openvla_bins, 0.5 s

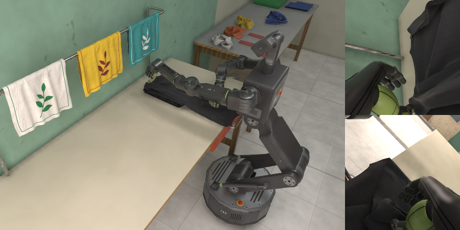R 295 -76 1872, -2 77 63, -35 58 -73, 44, tips 15 18 124, 21 77 125, 4 76 125, -13 76 122, -28 79 109. L -155 -248 1982, -46 63 63, -15 64 -75, 44, tips 15 -17 124, 21 -76 125, 4 -77 125, -13 -77 121, -28 -79 109. Base. Camera 1968, 3 -77 -63

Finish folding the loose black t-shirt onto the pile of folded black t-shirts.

128 127 127 128 128 128 118 128 128 128 128 128 128 128 128 128 128 128 128 128 128 128 159 115 131 122 141 127 118 128 128 128 128 128 128 128 128 128 128 128 128 128 128 128 128 128 128
